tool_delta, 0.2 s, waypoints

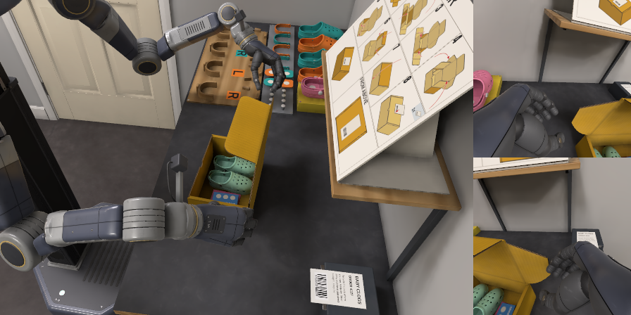R 8 650 444, 17 74 65, 97 -1 -24, 30, tips 15 24 124, 21 69 125, 4 69 125, -13 70 122, -28 72 110. L 102 636 874, -2 67 -75, -100 -1 3, 30, tips 15 -24 124, 21 -69 126, 4 -70 126, -13 -69 121, -28 -72 109. Base. Camera 1618, 2 73 68, 100 -2 0

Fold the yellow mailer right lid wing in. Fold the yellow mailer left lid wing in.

R500532484501510501500t500500500i501500500m500500500r500500500l500500500 L500499501500500500501t500500500i500500500r500500500l500500500 B500500500
